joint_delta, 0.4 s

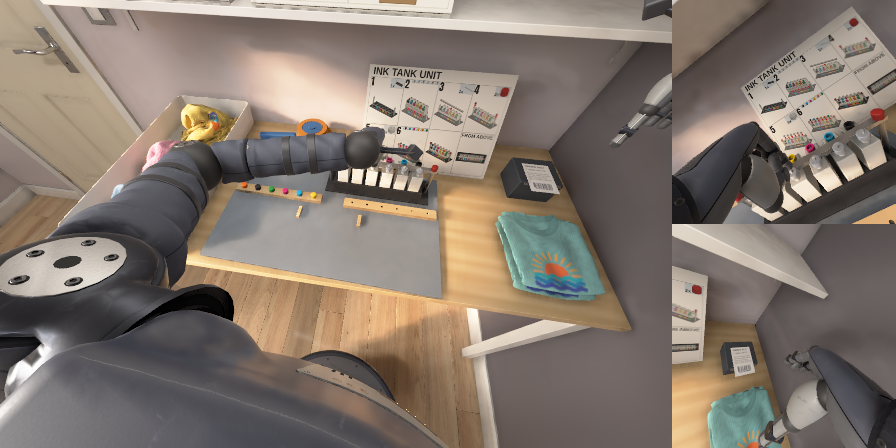R joints 98 34 -81 71 -121 87 -118, 700 -258 344, 0 0 -100, 89 -46 0, 96, tips 15 -12 123, 21 106 124, 4 106 125, -13 107 122, -28 104 102. L joints 60 40 -72 103 15 -76 83, 639 180 146, 31 -1 -95, -91 -28 -30, 0, tips 21 -44 80, 17 -49 125, 6 -43 75, -10 -40 66, -22 -38 60. Torso joints 719. Base. Head 27 56. Camera 113 34 619, 50 25 -83, 46 -89 0

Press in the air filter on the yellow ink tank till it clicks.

R500499500500499500501500 L486508493496487519510500t500499500i500501500m500500500r500500500l500500500 B500500500
